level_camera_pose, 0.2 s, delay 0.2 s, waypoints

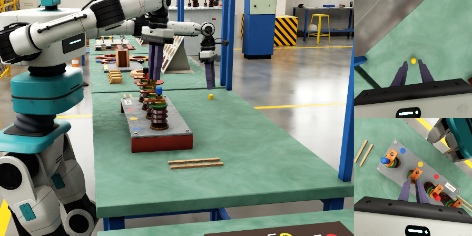R -79 322 1598, -8 99 -6, -62 0 78, 18. L 160 468 2101, 9 100 -3, -33 0 -94, 37. Base. Camera 532, 0 28 96, 100 0 0
R480580650492599494438500578018 L540617775509600497467500406037 B500500500

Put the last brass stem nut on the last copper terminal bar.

R480586650492599494438500578000 B499500500
